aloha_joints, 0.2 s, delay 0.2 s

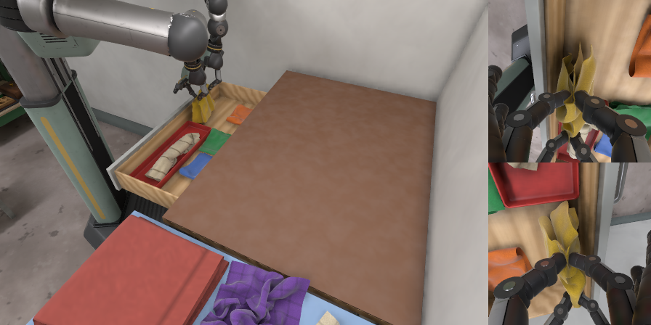R joints 79 14 -103 108 -63 -13 33, 372 69 823, -5 26 -96, -84 51 18, 0, tips 0 -12 145, 23 86 142, 0 5 146, -23 78 145. L joints 97 30 -125 106 -58 13 -46, 414 146 822, -26 -8 -96, 84 -50 -19, 0, tips 0 13 144, 23 -78 145, 0 -5 146, -23 -78 145. Torso joints 741. Base. Camera 495 -945 1429, 4 71 -70, 100 -7 -2
[1.693, 0.515, -2.186, 1.849, -1.007, 0.230, -0.802, 0.00, 0.000, 0.013, 0.144, 0.023, -0.078, 0.145, 0.000, -0.005, 0.146, -0.023, -0.078, 0.145, 1.374, 0.243, -1.793, 1.893, -1.096, -0.229, 0.567, 0.00, 0.000, -0.012, 0.145, 0.023, 0.086, 0.142, 0.000, 0.005, 0.146, -0.023, 0.078, 0.145, 0.741, 0.000, 0.000, 0.000]

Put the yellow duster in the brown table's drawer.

[1.636, 0.407, -2.205, 1.665, -1.038, 0.329, -0.853, 0.00, 0.000, -0.001, 0.138, 0.023, -0.078, 0.145, 0.000, 0.015, 0.134, -0.023, -0.078, 0.145, 1.322, 0.284, -1.800, 1.785, -1.021, -0.145, 0.423, 0.00, 0.000, 0.002, 0.138, 0.023, 0.087, 0.142, 0.000, -0.016, 0.135, -0.023, 0.078, 0.145, 0.741, 0.000, 0.000, 0.000]
